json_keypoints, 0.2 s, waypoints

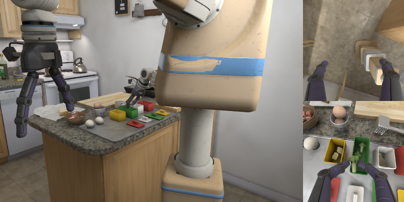R 406 -551 997, 51 -18 -84, -33 -94 0, 19, tips 0 -17 146, 0 18 146. L 295 286 1221, 0 0 -100, 0 -100 0, 126, tips 0 75 146, 0 -74 147. Base. Camera -10 661 1376, 22 -94 -27, -97 -23 1
{"right": {"points": [344.8, -529.4, 1097.4, 412.9, -532.9, 996.8, 400.0, -569.3, 996.8], "thumb": [0.0, -17.5, 145.7], "index": [0.0, 17.8, 146.4]}, "left": {"points": [294.9, 285.7, 1341.0, 294.8, 212.5, 1221.1, 294.6, 358.6, 1221.0], "thumb": [0.0, 74.6, 146.0], "index": [0.0, -74.0, 146.6]}, "base": [0.0, 0.0, 0.000]}

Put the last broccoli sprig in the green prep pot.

{"right": {"points": [337.5, -548.2, 1088.2, 403.0, -559.2, 987.5, 395.0, -581.5, 987.5], "thumb": [0.0, -13.1, 144.1], "index": [0.0, 11.9, 144.5]}, "left": {"points": [294.6, 284.9, 1341.5, 294.4, 211.7, 1221.6, 294.3, 357.8, 1221.4]}, "base": [0.1, 0.1, 0.000]}
